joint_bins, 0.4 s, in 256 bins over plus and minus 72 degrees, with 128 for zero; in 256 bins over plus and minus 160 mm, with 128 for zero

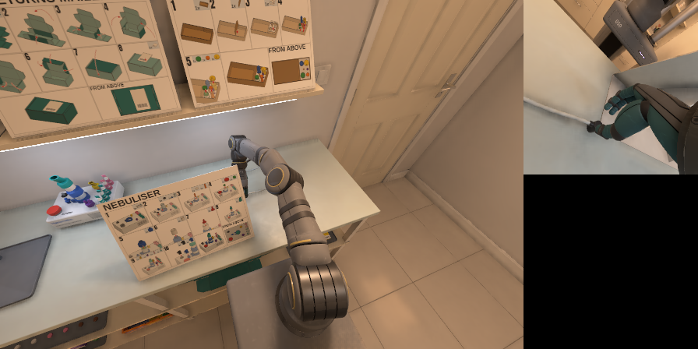R joints 14 80 49 42 -31 104 -152, 512 46 51, 1 5 -100, -98 20 0, 29, tips 13 18 105, 20 60 105, 6 60 105. Torso joints 586. Base. Head -19 49. Camera 14 133 735, 63 -21 -75, -32 -95 0

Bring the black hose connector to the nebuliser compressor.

124 132 127 119 127 130 126 91 128 128 128 128 128 128 128 128 128 128 128 128 128 128 128
